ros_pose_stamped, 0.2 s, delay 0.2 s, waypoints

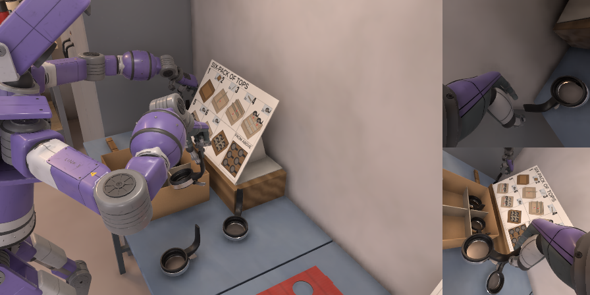R 465 -208 253, 17 -19 -97, 74 68 -1, 6, tips 15 32 124, 15 63 125, 7 44 63, -10 43 56. L 710 422 137, 6 48 -88, -99 13 0, 23, tips 15 -20 124, 16 -73 125, 6 -43 74, -10 -40 66. Base. Camera 81 -1031 859, 41 74 -54, 88 -48 0
right_pose: {position: {x: 0.4650, y: -0.2079, z: 0.2526}, orientation: {x: 0.398, y: 0.908, z: -0.054, w: 0.116}}
right_gripper: {position: 0.0062}
right_thumb: {thumb_x: 0.0153, thumb_y: 0.0322, thumb_z: 0.1241}
right_index: {index_x: 0.0153, index_y: 0.0626, index_z: 0.1250}
right_middle: {middle_x: 0.0067, middle_y: 0.0443, middle_z: 0.0634}
right_ring: {ring_x: -0.0101, ring_y: 0.0426, ring_z: 0.0560}
left_pose: {position: {x: 0.7096, y: 0.4223, z: 0.1375}, orientation: {x: -0.641, y: 0.727, z: 0.162, w: 0.187}}
left_gripper: {position: 0.0230}
left_thumb: {thumb_x: 0.0150, thumb_y: -0.0199, thumb_z: 0.1239}
left_index: {index_x: 0.0155, index_y: -0.0729, index_z: 0.1251}
left_middle: {middle_x: 0.0063, middle_y: -0.0431, middle_z: 0.0739}
left_ring: {ring_x: -0.0098, ring_y: -0.0405, ring_z: 0.0660}
base: {forward: 0.0000, left: 0.0000, turn_left: 0.000}

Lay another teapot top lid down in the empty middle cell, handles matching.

right_pose: {position: {x: 0.4357, y: -0.1576, z: 0.2526}, orientation: {x: 0.545, y: 0.829, z: -0.071, w: 0.103}}
right_gripper: {position: 0.0000}
right_thumb: {thumb_x: 0.0171, thumb_y: 0.0486, thumb_z: 0.1186}
right_index: {index_x: 0.0184, index_y: 0.0465, index_z: 0.1194}
right_middle: {middle_x: 0.0067, middle_y: 0.0444, middle_z: 0.0634}
right_ring: {ring_x: -0.0101, ring_y: 0.0427, ring_z: 0.0559}
left_pose: {position: {x: 0.7096, y: 0.4226, z: 0.1369}, orientation: {x: -0.635, y: 0.731, z: 0.164, w: 0.187}}
left_gripper: {position: 0.0231}
left_thumb: {thumb_x: 0.0152, thumb_y: -0.0194, thumb_z: 0.1239}
left_index: {index_x: 0.0155, index_y: -0.0723, index_z: 0.1250}
left_middle: {middle_x: 0.0063, middle_y: -0.0431, middle_z: 0.0741}
left_ring: {ring_x: -0.0098, ring_y: -0.0404, ring_z: 0.0661}
base: {forward: -0.0006, left: -0.0001, turn_left: 0.000}
